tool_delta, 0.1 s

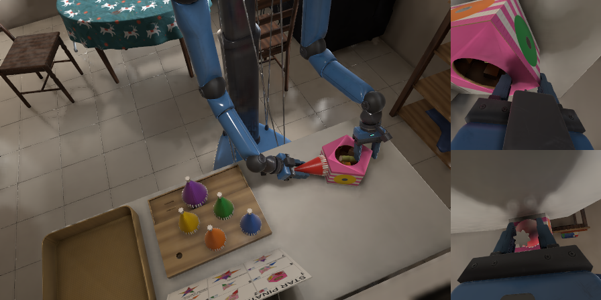R 209 1053 563, 83 54 11, -13 0 99, 44. L 439 1002 584, 6 91 -40, 99 -1 11, 54. Base. Camera 1094, -8 84 54, 100 10 0

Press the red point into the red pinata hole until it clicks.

R500500499500500500522 L500500499499500500516 B500500500
